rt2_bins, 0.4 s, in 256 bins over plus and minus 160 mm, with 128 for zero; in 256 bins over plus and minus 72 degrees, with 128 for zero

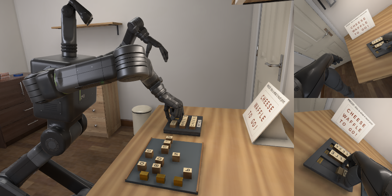R 496 32 38, 0 0 -100, 98 -18 0, 15, tips 15 26 124, 15 67 125, 7 44 65, -10 43 58, -21 41 53. L 390 320 282, 0 0 -100, -100 0 0, 96, tips 15 12 123, 21 -106 124, 4 -106 125, -13 -107 122, -28 -104 102. Base. Camera 508 -850 406, -14 95 -28, 99 14 -5

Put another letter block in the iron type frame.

0 125 117 148 128 128 128 208 128 127 128 128 129 128 128 128 130 128 128 129 128 128 130 128 128 128 128 128 128 0 128 128 128 128 128 128 128 128 128 128 128 128 128 128 128 128 128 128
